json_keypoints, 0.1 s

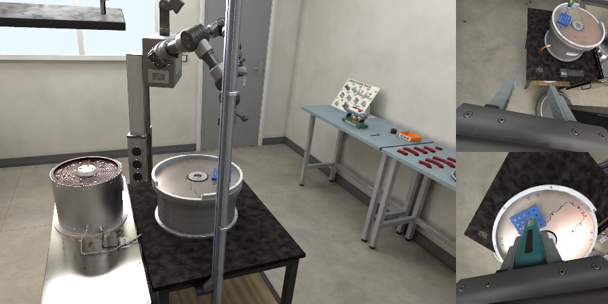R 450 -636 1113, 0 1 -100, -29 -96 -1, 34. L 511 51 1235, 11 -63 -77, -98 -18 0, 60. Base. Camera 431 -2162 1711, 2 92 -39, 100 1 6
{"right": {"points": [450.0, -636.8, 1233.4, 458.1, -610.3, 1113.6, 442.2, -661.7, 1113.2]}, "left": {"points": [497.8, 126.7, 1327.1, 472.2, 43.8, 1235.1, 550.6, 58.0, 1235.1]}, "base": [0.0, 0.0, 0.000]}

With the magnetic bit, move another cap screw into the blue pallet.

{"right": {"points": [449.9, -643.3, 1234.1, 453.1, -633.3, 1114.2, 447.2, -652.6, 1114.1]}, "left": {"points": [497.3, 126.7, 1327.2, 471.9, 43.8, 1235.2, 550.3, 58.1, 1235.2]}, "base": [0.0, 0.3, 0.000]}
